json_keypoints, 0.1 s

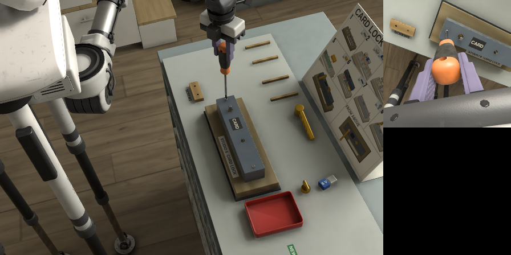R 609 42 1130, 0 0 -100, 59 -81 0, 31. Base. Camera 374 -911 2013, 8 64 -77, 97 -24 -10
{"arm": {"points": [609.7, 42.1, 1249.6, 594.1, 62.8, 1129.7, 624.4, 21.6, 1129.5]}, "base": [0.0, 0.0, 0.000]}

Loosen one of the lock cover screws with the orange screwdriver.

{"arm": {"points": [610.7, 41.2, 1249.4, 607.4, 63.0, 1129.5, 612.2, 20.3, 1129.3]}, "base": [-0.1, -0.1, 0.000]}
